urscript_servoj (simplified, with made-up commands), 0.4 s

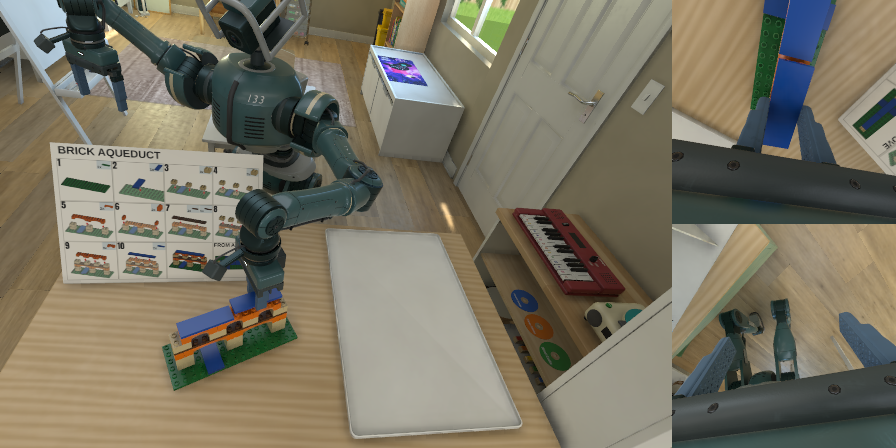R joints 149 47 -116 107 -48 98 -126, 359 -211 1074, 0 0 -100, 0 -100 0, 110. L joints 94 46 -76 64 -95 107 -16, 558 367 938, 0 -1 -100, -56 -83 1, 31. Torso joints 264. Base. Camera 923 599 1526, -72 -22 -66, -42 89 17
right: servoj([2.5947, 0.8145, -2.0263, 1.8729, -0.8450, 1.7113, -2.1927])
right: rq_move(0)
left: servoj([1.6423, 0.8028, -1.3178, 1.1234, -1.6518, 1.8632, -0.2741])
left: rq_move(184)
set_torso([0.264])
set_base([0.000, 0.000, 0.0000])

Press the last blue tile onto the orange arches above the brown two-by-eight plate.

left: servoj([1.6311, 0.8128, -1.3186, 1.1341, -1.6521, 1.8526, -0.2748])
left: rq_move(255)
set_base([0.000, 0.000, -0.0001])
